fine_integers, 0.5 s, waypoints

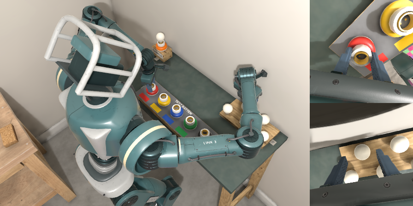R 590 -210 119, 26 0 -97, 0 -100 0, 61. L 347 185 68, 0 0 -100, -83 -56 0, 39. Base. Camera -130 -609 1195, 30 50 -81, 76 -64 -11
58997,-20968,11929,31113,49,4110,6116,34722,18489,6813,27768,-14662,51,3930,0,0,0

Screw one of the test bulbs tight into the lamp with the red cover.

59196,-20836,10085,31089,43,4159,6116,34706,18493,6838,28844,-12427,57,3175,9,0,0
